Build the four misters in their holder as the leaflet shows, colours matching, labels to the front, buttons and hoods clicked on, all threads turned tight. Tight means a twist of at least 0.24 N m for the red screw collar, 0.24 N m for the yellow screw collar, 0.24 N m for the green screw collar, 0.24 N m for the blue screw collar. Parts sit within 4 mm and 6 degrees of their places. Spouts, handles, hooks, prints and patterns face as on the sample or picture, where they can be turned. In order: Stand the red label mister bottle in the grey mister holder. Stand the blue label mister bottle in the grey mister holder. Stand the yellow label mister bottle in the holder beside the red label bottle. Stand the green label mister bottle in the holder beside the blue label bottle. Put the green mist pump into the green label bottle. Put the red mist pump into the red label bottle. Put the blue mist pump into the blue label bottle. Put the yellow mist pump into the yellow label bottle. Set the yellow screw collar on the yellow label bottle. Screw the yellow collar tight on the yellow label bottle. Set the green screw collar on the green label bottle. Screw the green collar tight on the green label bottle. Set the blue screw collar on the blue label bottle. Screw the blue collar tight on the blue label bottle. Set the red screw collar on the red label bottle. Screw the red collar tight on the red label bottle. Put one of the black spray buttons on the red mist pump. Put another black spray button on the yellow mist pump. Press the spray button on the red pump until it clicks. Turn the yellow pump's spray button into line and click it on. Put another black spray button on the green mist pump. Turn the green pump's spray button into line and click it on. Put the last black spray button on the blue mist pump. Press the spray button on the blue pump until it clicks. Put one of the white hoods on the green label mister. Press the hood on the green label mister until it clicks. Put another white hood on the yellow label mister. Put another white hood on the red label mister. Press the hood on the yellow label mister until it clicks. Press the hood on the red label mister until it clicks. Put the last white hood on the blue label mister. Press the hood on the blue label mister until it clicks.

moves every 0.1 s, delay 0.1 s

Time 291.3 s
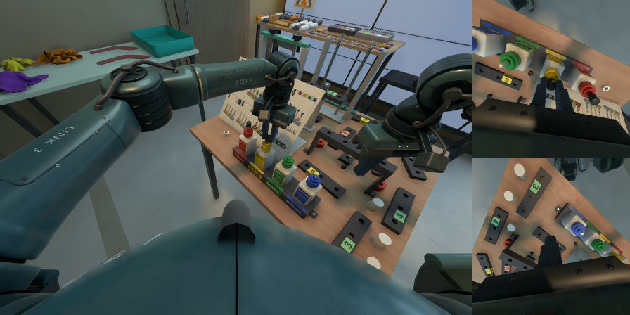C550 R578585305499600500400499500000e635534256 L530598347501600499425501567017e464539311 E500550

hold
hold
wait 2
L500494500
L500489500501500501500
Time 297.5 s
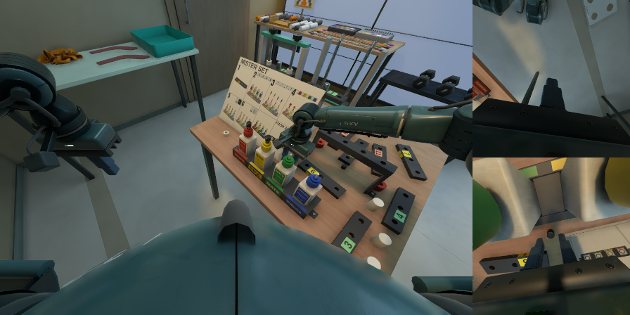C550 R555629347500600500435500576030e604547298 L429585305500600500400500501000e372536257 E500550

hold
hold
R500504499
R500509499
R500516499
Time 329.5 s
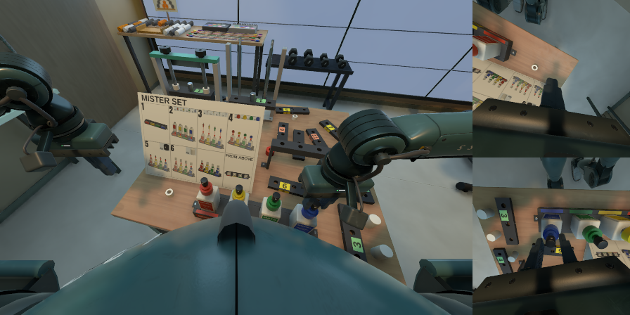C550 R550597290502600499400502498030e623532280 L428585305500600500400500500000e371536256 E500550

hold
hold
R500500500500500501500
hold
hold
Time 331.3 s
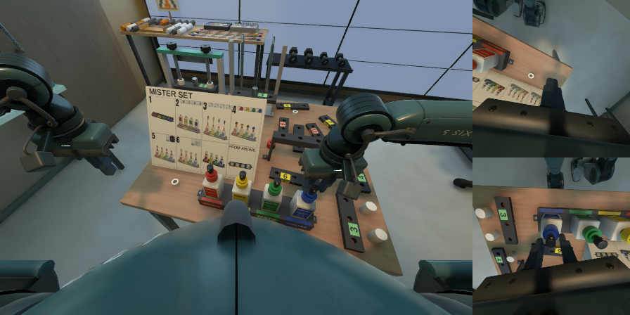C550 R553597301501600499400501498030e624533280 L428585305500600500400500500000e371536257 E500550

R501500506 B494501500
hold
hold
hold
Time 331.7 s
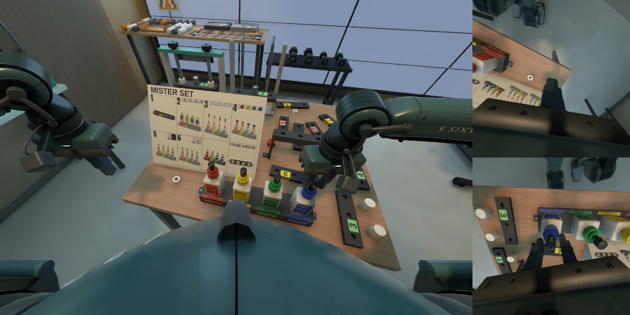C550 R554597303501600499400501498030e623533280 L428585305500600500400500500000e371536257 E500550

R500500499
R501500497501500501480
hold
hold
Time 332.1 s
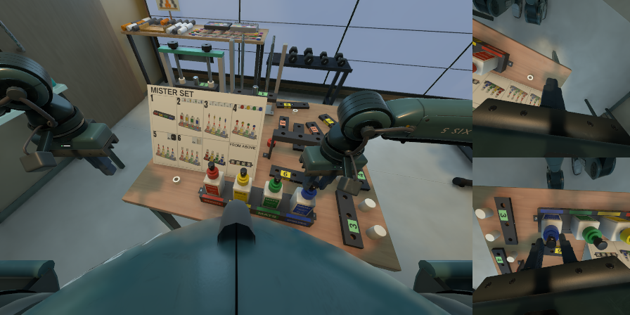C550 R554597302501600500400501498026e624533279 L428585305500600500400500500000e371536257 E500550

hold
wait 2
R500500500500499500493
R500500500500495500500
R500500500500492500500
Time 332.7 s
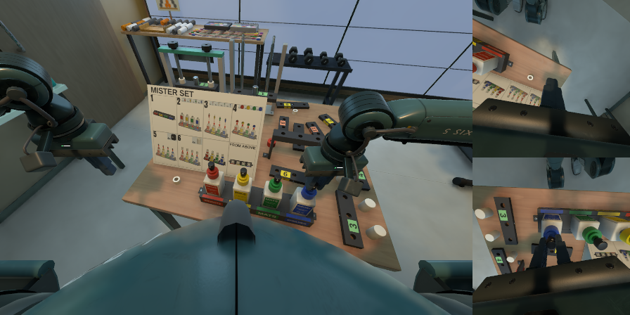C550 R554597302500600500400500498017e624533278 L428585305500600500400500500000e371536257 E500550

R500500500500493500500
R500500500500497500513
hold
hold
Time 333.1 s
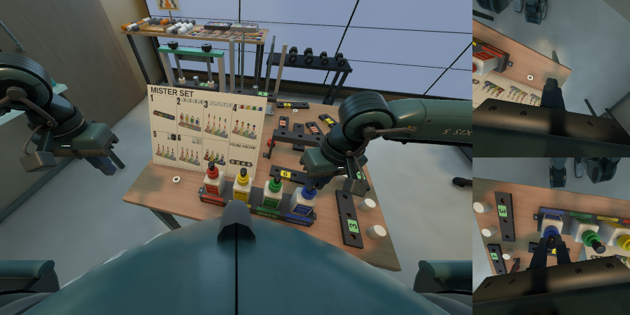C550 R554597302500600500401500489019e624533278 L428585305500600500400500500000e371536257 E500550

hold
hold
hold
R500494500
R500487500
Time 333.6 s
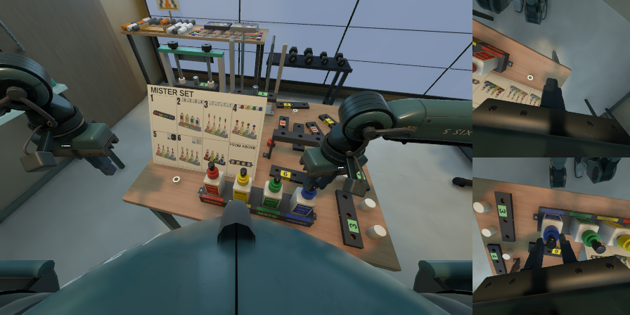C550 R554597302500600500401500489030e624533278 L428585305500600500400500500000e371536257 E500550

R500485500
R500487500
R500492500
hold
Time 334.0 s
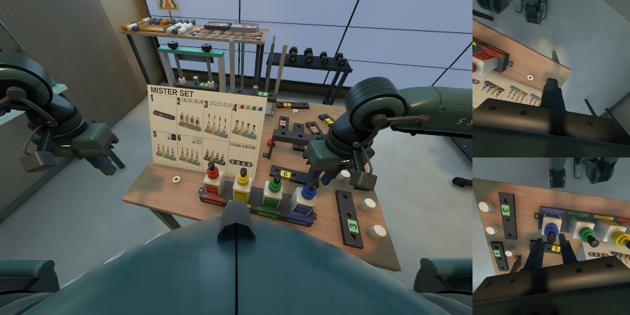C550 R554591302500600500401500489030e624531278 L428585305500600500400500500000e371536257 E500550

hold
R500500500500500500470
hold
hold
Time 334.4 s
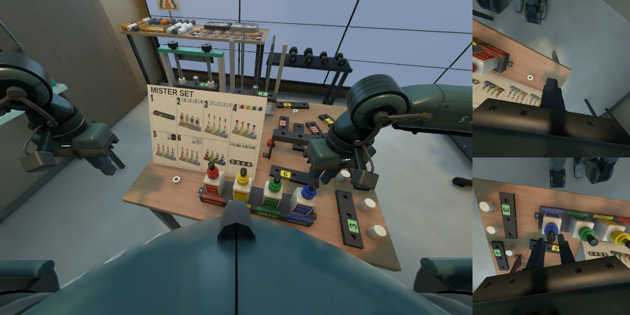C550 R554591302500600500401500489021e624531278 L428585305500600500400500500000e371536257 E500550

hold
hold
hold
hold
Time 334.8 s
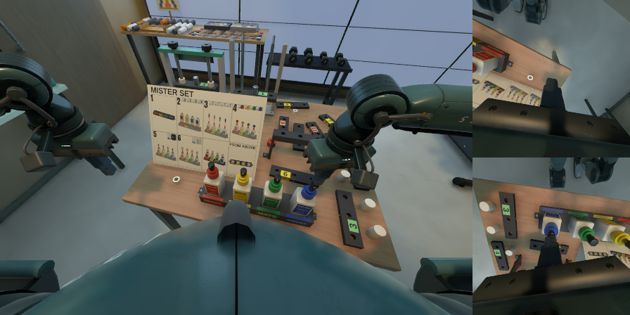C550 R554591302500600500401500489000e624531278 L428585305500600500400500500000e371536257 E500550

R500503500
R500506500
R500507500
R500506500
hold
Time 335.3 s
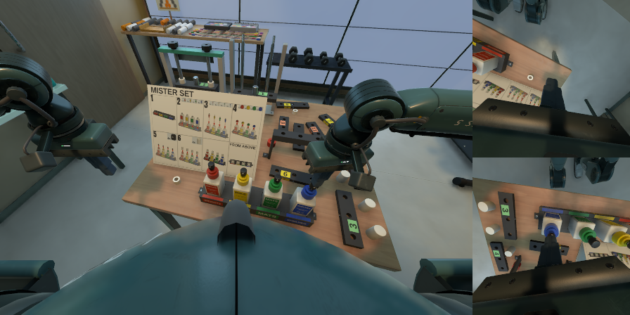C550 R554593302500600500401500489000e624532278 L428585305500600500400500500000e371536257 E500550

hold
hold
R500507500
R500511500
R500516500
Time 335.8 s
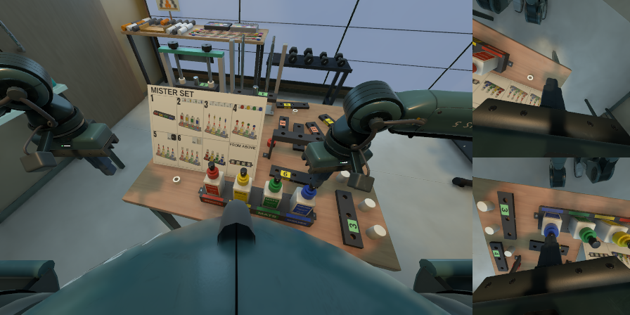C550 R554593303500600500401500489000e624532278 L428585305500600500400500500000e371536257 E500550

R501519500
R501520500
hold
hold
hold
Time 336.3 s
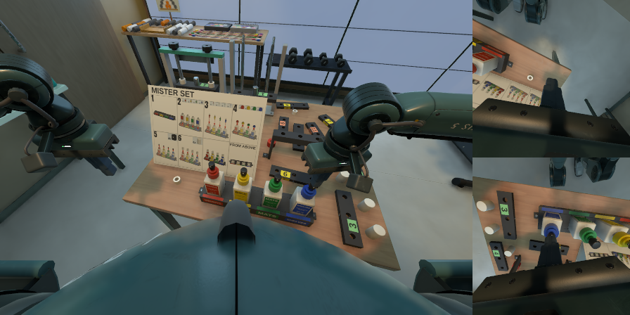C550 R554594303501600501401501489000e625533279 L428586306500600500400500500000e372537257 E500550

hold
R500505500
R501492500
R501484500e499490498
R501481500500500500540
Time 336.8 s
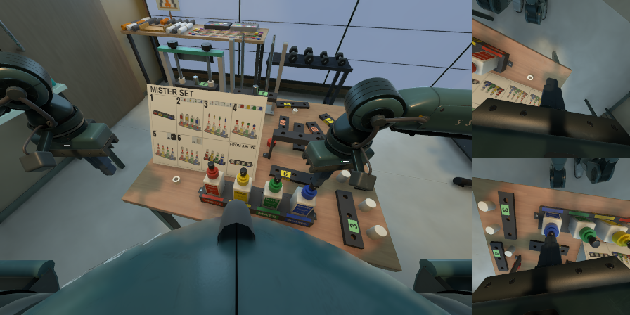C550 R554591302500600500401500489000e624532277 L428585305500600500400500500000e371536256 E500550

R505482503501501500540
R512485508502501501540
R523497514503502501537
R532513520504503500500
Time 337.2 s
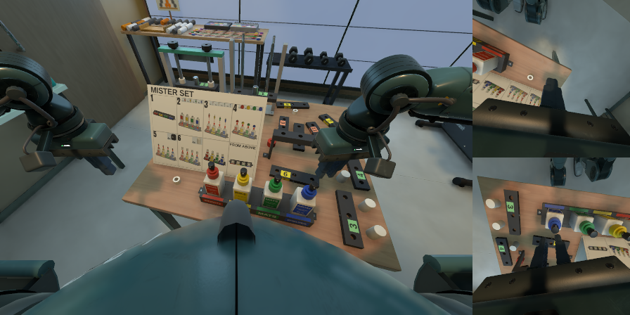C550 R557585304500600502400500490020e626529275 L428585305500600500400500500000e371536256 E500550

R537526524504504500500
R538532526504504500500
R539534526505504500500
R539533525505503499500
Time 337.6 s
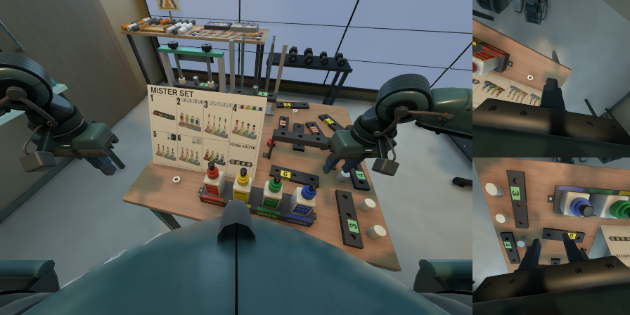C550 R573596314500600507400500496044e631535265 L428585305500600500400500500000e371536257 E500550

R539533524505503499500
R538533524505504500500
R539533525505504501500
R539532525505504500500
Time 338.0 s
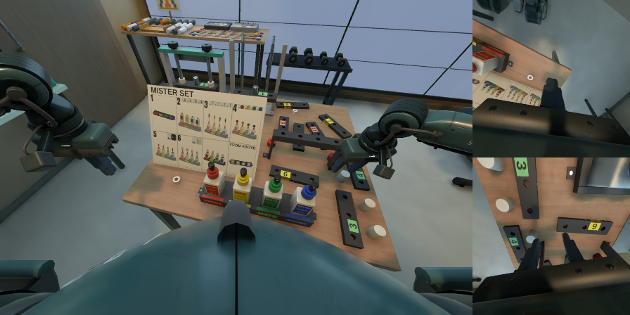C550 R589610324500599514400500501044e634540259 L428585305500600500400500500000e371536257 E500550

R536530523504504500500e500503502
R532527521504503500500
R523519517503502500500
R514513510502502499500
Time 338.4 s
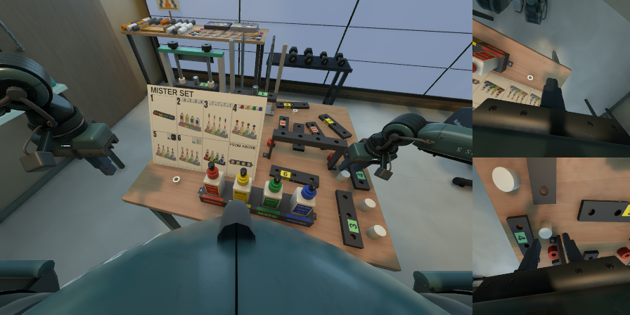C550 R604622333501598519400500506044e634542259 L428585305500600500400500500000e371536256 E500550

R506505505
hold
hold
R499500500
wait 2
R500495500
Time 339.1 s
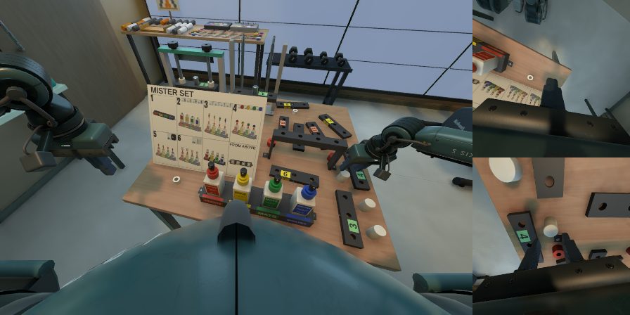C550 R606624335502598520400501507044e634542260 L428585305500600500400500500000e371536257 E500550

R500490499500501501540
R501488495498509502540
R502491489496519502540
R503499484494530504540
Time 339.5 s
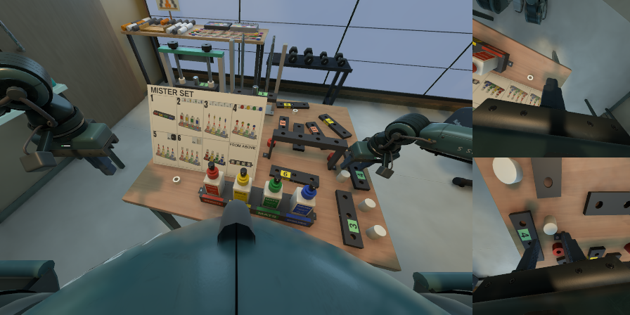C550 R606621334502598519401499512053e634542259 L428585305500600500400500500000e371536257 E500550

R502506480492538505500
R502511478491540505500
R502512479491538504500
R502509484493530504500
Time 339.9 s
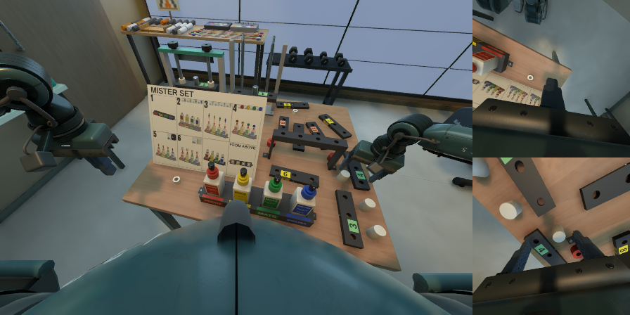C550 R607622327503600508418498558089e634542258 L428585305500600500400500500000e371536257 E500550

R501505490496519503500
R500502495498509501500
R500501498499503500500
hold
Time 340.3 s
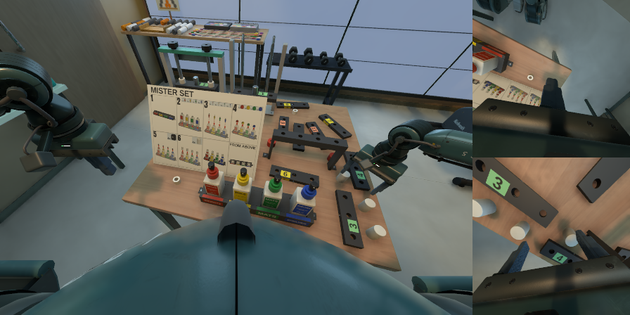C550 R608624322500600500441500580093e635543257 L428585305500600500400500500000e371536257 E500550

hold
R495500500
R489500500
R485500499500499500500e499497505
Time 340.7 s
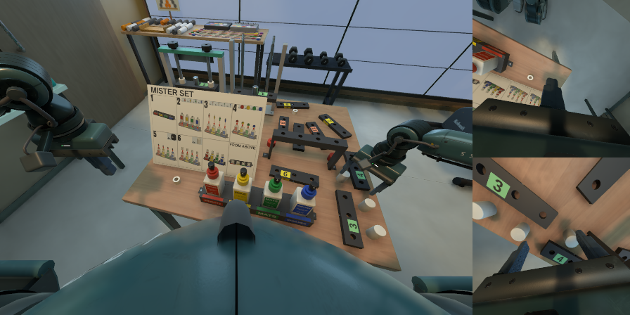C550 R606625322500600500441500581093e635543257 L428585305500600500400500500000e371536257 E500550

R485501500e498497507
R492504503
R500509505
R506512506
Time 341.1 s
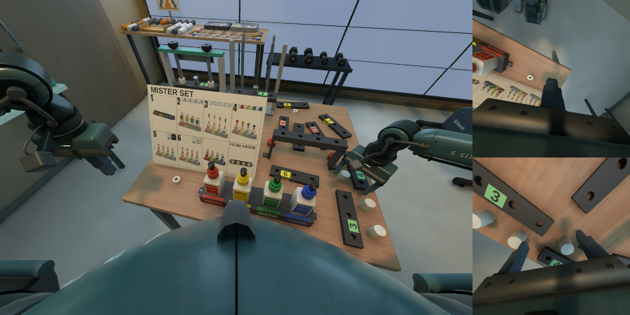C550 R602626322500600500440500580093e634542260 L428585305500600500400500500000e371536257 E500550

R508513507
R509514507
R510513507
R510513508
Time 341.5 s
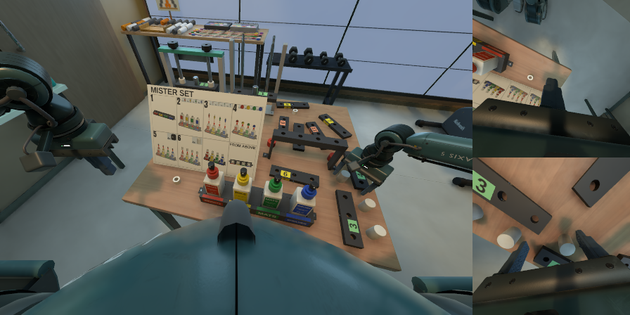C550 R605631325500600500440500580093e633544263 L428585305500600500400500500000e371536257 E500550

R510513508
R509512507
R507509505
R504505503
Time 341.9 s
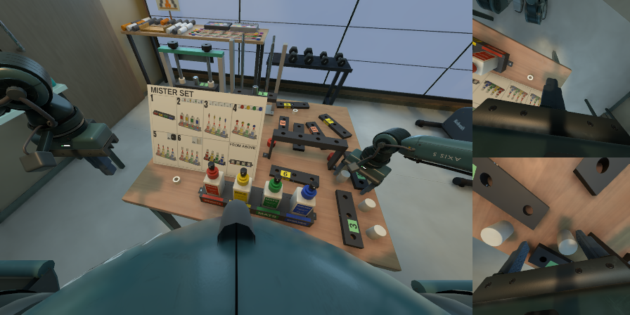C550 R609636328500600500440500580093e631546265 L428585305500600500400500500000e371536256 E500550

R501502501
hold
R500500500500500500460
R500500500500500500460
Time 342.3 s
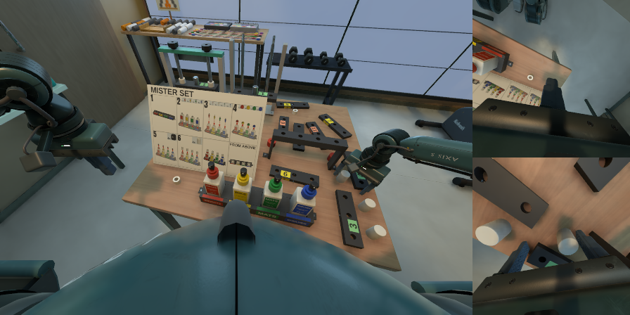C550 R610637328500600500440500580093e631546266 L428585305500600500400500500000e371536257 E500550

R500500500500500500460
R500500500500500500460
R500500500500500500460
R500500500500500500464
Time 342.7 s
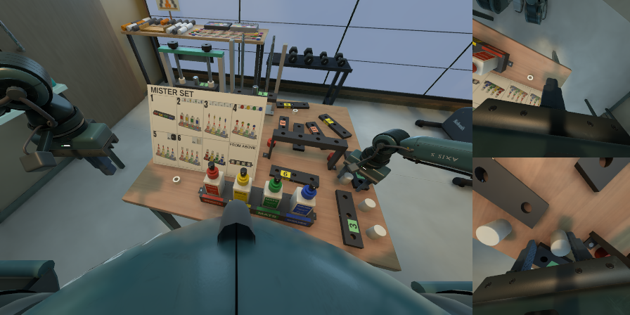C550 R610637328500600500440500580058e631546266 L428585305500600500400500500000e371536257 E500550

hold
hold
hold
hold
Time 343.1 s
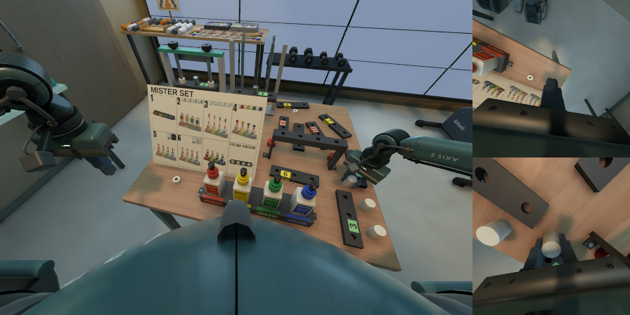C550 R610637328500600500440500580031e631546266 L428585305500600500400500500000e371536257 E500550

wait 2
R497496498
R493492496
R490487493
R489484491
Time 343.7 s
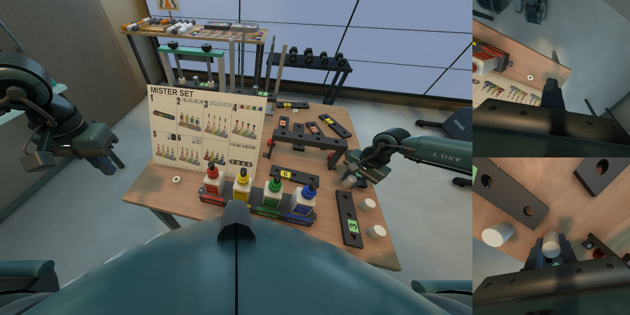C550 R608634327500600500440500580030e632545264 L428585305500600500400500500000e371536257 E500550

R490485492
R492489494
R496494497
R498498498
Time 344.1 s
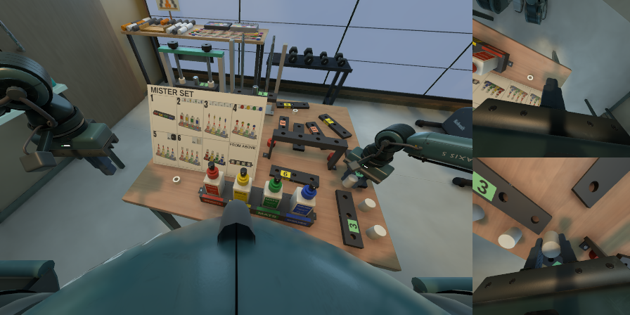C550 R604630324500600500440500580030e633544262 L428585305500600500400500500000e371536257 E500550

R499498498
R497495498
R494491496
R492489494
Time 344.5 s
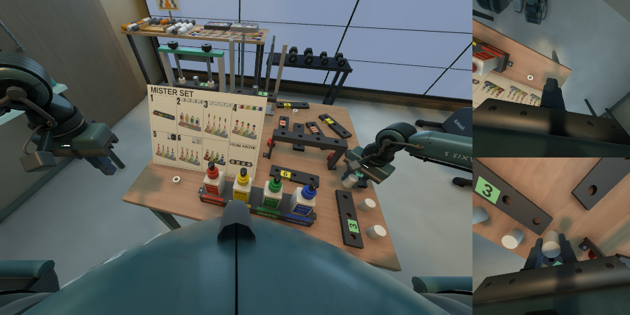C550 R603628323500600500440500580030e633544261 L428585305500600500400500500000e371536257 E500550

R493490494
R494493496
R497497498
R499499499
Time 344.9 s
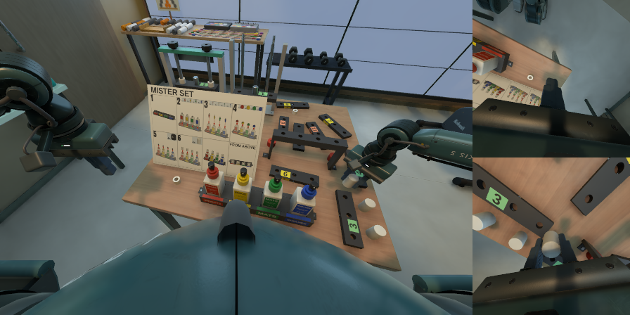C550 R600624321500600500440500580030e634543260 L428585305500600500400500500000e371536257 E500550

hold
R500499500
R500494500500499500500
R497488500500498500500
R489479498500496500500
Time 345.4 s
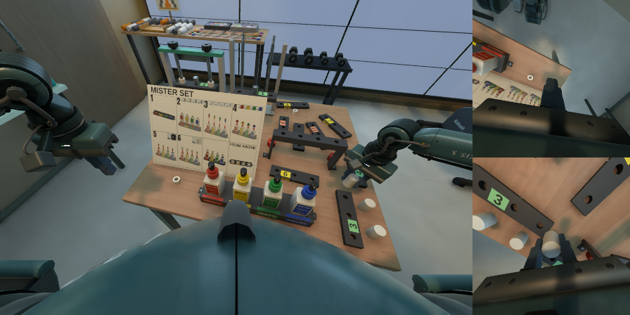C550 R600623321500600500440500580030e634543259 L428585305500600500400500500000e371536256 E500550

R479473495500493500500
R467471493500488500500e499491506
R458472491500485500500e496491513
R454473490500483500500e493491517
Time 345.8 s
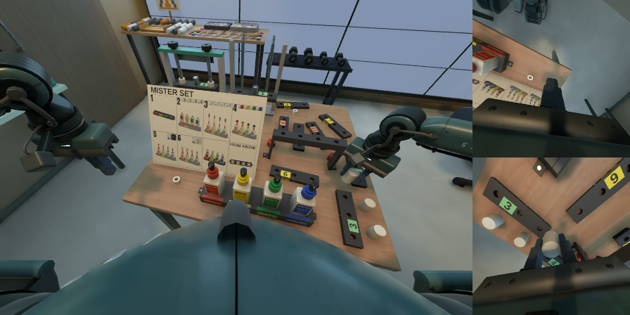C550 R590612319500600500430500571030e633540261 L428586305500600500400500500000e371536257 E500550

R453474489500483500500e491493521
R453473490500483500500e488490525
R453473490499483500500
R453473490499483500500
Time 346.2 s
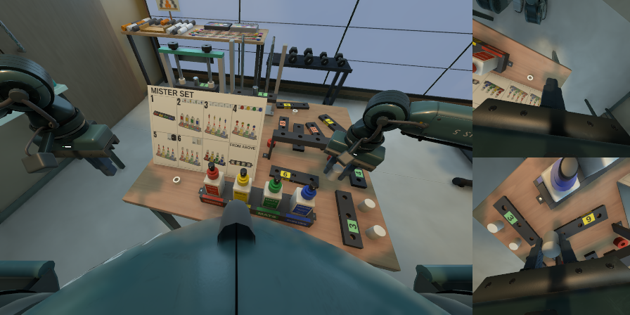C550 R573602316500600501416500554030e630537268 L428586305500600500400500500000e371537257 E500550

R454473490500483501500
R454473490500483501500
R454473490500483500500e472483532
R454474490500483500500e468480531
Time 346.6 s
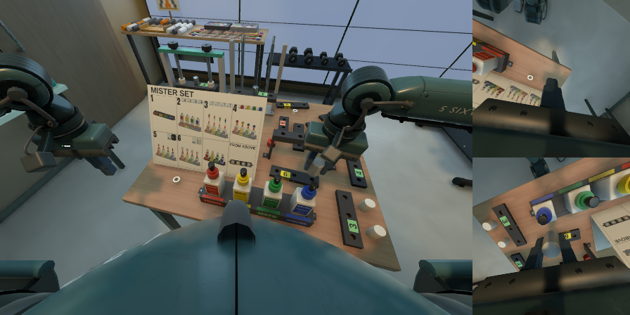C550 R553590312500600500405500532030e622532281 L428586305500600500400500500000e371536257 E500550

R456476491500484500500e467481528
R464488493499485501500
R475502495499488501500
R487511498500492501500
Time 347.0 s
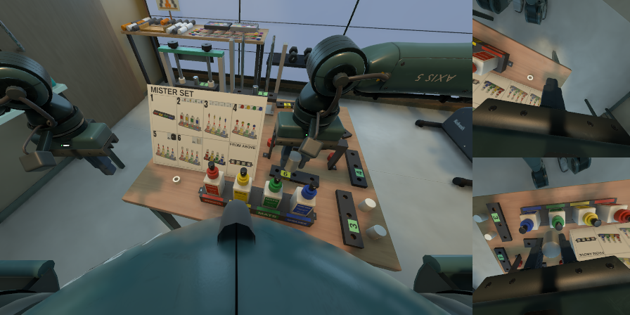C550 R535581308500600500400500509030e609524293 L428585305500600500400500500000e372536257 E500550

R495513499500496500500
R499508500500498500500
hold
hold
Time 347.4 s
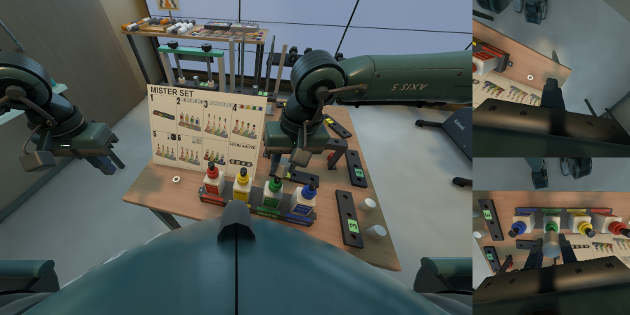C550 R532585307500600500400500501030e606526296 L428585305500600500400500500000e371536257 E500550

hold
R500505501502500500500
R499511502503500500500
R499518501504500500500
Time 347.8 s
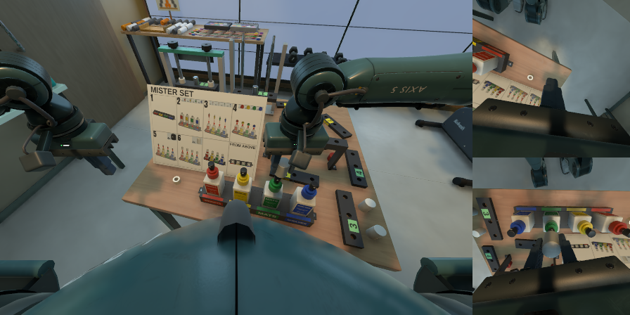C550 R532587308500600502400500501030e606527296 L428585305500600500400500500000e371536257 E500550

R499522501504500500500
R500520500503500500500
R500515500503501500500
R500510498504500500500
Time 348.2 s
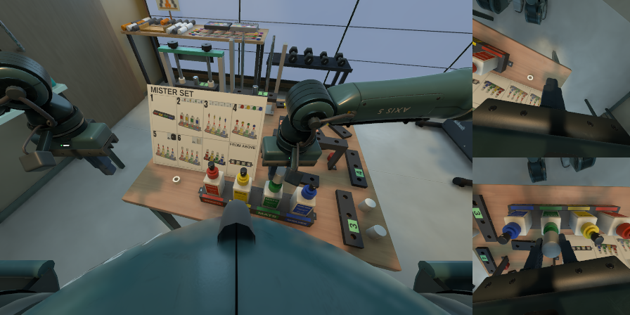C550 R532595308500600506400500501030e606530297 L428585305500600500400500500000e371536257 E500550

R500508497505498500500
R500507498503488499500e501499500
R500506499501476497500
R500503500500470496500
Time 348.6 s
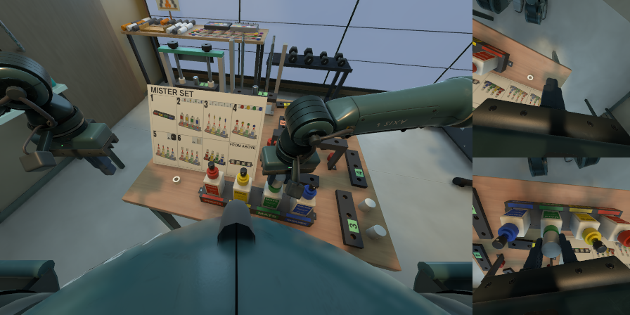C550 R531598307500599511401501489031e606532297 L428585305500600500400500500000e371537257 E500550

R500502501500469496500
R501503501500469497500
R501503501500468496500
R500501502500469496500
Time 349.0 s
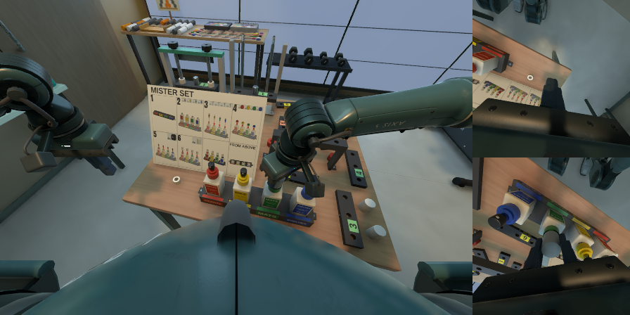C550 R532599307500599512415506447031e605532297 L428586305500600500400500500000e371536257 E500550

R499500502500469496500e497495501
R499500502500469496500
R500501501500471497500
R500502501496482498500
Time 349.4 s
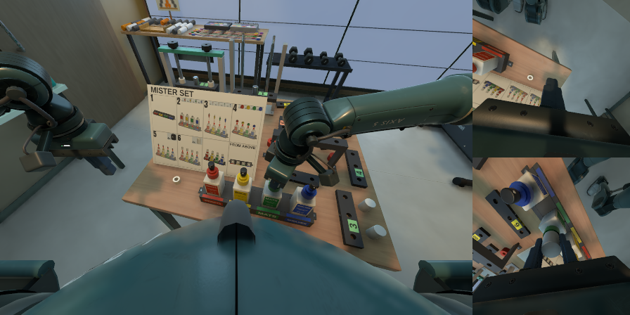C550 R531599308500599511447510416031e605530297 L428585305500600500400500500000e371536257 E500550

R500502500493493499500
R500502500493499500500
R500502499494501500500
hold
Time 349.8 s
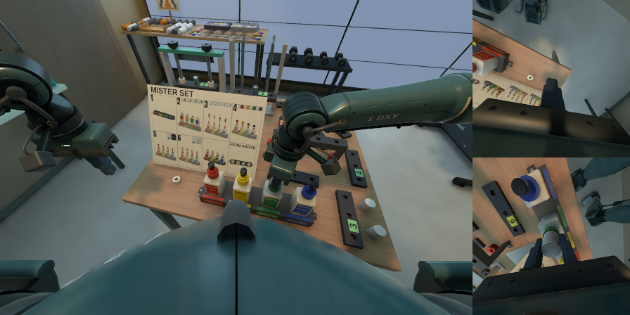C550 R531599308500600503457503410031e605531298 L428585305500600500400500500000e371536257 E500550

R500502499
R500502499
hold
R500502499499500500513
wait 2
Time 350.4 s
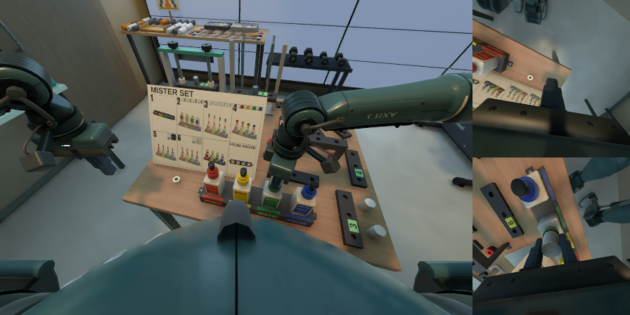C550 R531600308500600501457501410033e604531298 L428585305500600500400500500000e371536257 E500550

hold
R500499500
R500495500
R500490500
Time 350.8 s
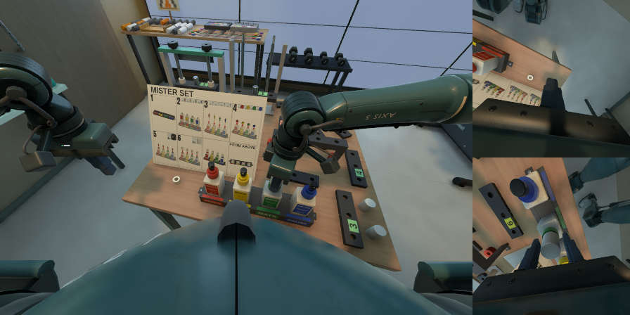C550 R531600308500600500457500410044e604531298 L428585305500600500400500500000e371536257 E500550

R501482500
R501478499
R501479499
R500485500
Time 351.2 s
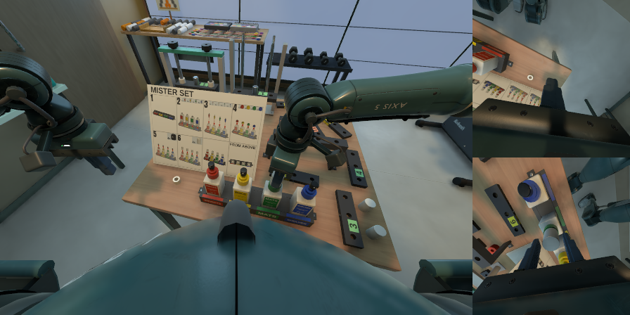C550 R532593308500600500457500410044e605528297 L428585305500600500400500500000e371536257 E500550

R500492500499500500500
hold
hold
R500500500500500500468
